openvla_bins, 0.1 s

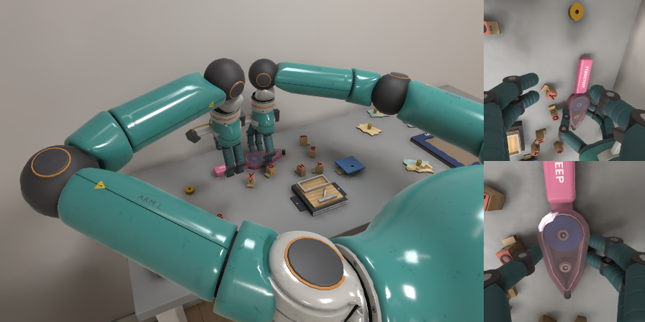R 54 -16 909, 1 80 60, -36 -56 75, 49, tips 0 -33 145, 12 34 146, -12 31 146. L -37 -9 761, -3 57 82, -41 -76 51, 59, tips 0 39 145, 12 -38 147, -12 -38 147. Base. Camera 573, -6 -79 -62

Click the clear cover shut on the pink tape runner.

128 126 126 128 128 128 122 128 123 128 128 132 128 128 133 128 128 128 128 128 128 128 120 128 128 128 128 128 128 128 128 128 128 128 128
